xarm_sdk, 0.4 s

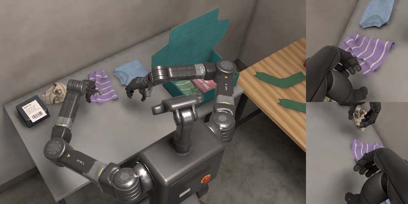R 466 -106 142, 0 0 -100, 82 58 0, 47, tips 15 16 124, 21 78 125, 4 78 125, -12 79 121, -27 81 109. L 610 72 117, 0 0 -100, -72 70 0, 34, tips 15 -23 124, 21 -72 125, 4 -73 125, -13 -73 121, -28 -75 109. Base. Camera -447 487 1560, 48 -36 -80, -57 -82 3
right.set_servo_cartesian([466.1, -106.0, 141.7, 179.9, -0.3, 125.3])
right.set_gripper_position(420)
right.move_thumb(14.8, 15.6, 124.5)
right.move_index(20.6, 77.6, 125.5)
right.move_middle(4.1, 78.4, 125.1)
right.move_ring(-12.1, 79.0, 121.2)
right.move_little(-27.5, 80.5, 109.0)
left.set_servo_cartesian([609.5, 71.9, 116.5, -179.9, 0.0, -134.1])
left.set_gripper_position(305)
left.move_thumb(15.3, -23.1, 124.0)
left.move_index(21.2, -72.0, 125.2)
left.move_middle(4.3, -73.2, 124.9)
left.move_ring(-12.5, -73.2, 121.4)
left.move_little(-28.1, -75.3, 109.2)
base.move(0.0, 0.0, 0.0)

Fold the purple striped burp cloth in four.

right.set_servo_cartesian([466.3, -106.4, 141.6, 179.9, -0.3, 125.3])
right.set_gripper_position(422)
right.move_thumb(14.9, 15.9, 124.5)
right.move_index(20.6, 77.8, 125.5)
right.move_middle(4.1, 77.7, 125.0)
right.move_ring(-12.1, 78.6, 121.1)
right.move_little(-27.4, 80.3, 109.0)
left.set_servo_cartesian([651.2, 47.8, 87.6, -179.9, 0.0, -134.5])
left.set_gripper_position(326)
left.move_thumb(15.3, -21.0, 123.9)
left.move_index(21.2, -73.2, 125.2)
left.move_middle(4.3, -73.1, 124.9)
left.move_ring(-12.6, -73.1, 121.5)
left.move_little(-28.0, -75.1, 109.2)
base.move(0.0, 0.1, 0.0)
